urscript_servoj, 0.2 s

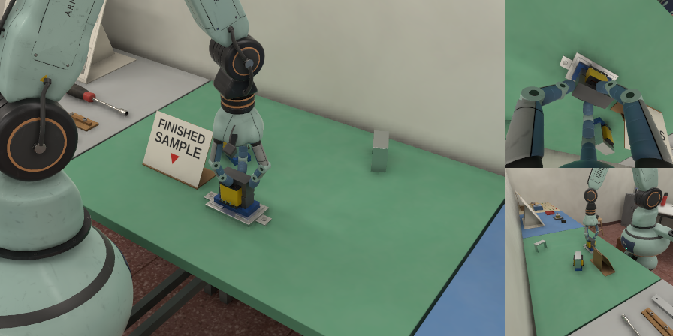R joints 11 17 133 9 23 -116, 328 -57 86, 1 3 -100, -13 99 3, 36, tips 0 -32 146, 19 10 149, -21 11 149. Torso joints 273. Base. Camera -324 -771 757, 57 60 -56, 71 -70 -2
servoj([0.1838, 0.2968, 2.3183, 0.1488, 0.3928, -2.0191])
rq_move(191)
set_thumb([0.000, -0.032, 0.146])
set_index([0.019, 0.010, 0.149])
set_middle([-0.021, 0.011, 0.149])
set_torso([0.273])
set_base([0.000, 0.000, 0.0000])

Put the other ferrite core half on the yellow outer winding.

servoj([0.1830, 0.2991, 2.3175, 0.1459, 0.3922, -2.0154])
rq_move(146)
set_thumb([0.000, -0.043, 0.146])
set_index([0.036, 0.021, 0.147])
set_middle([-0.036, 0.021, 0.147])
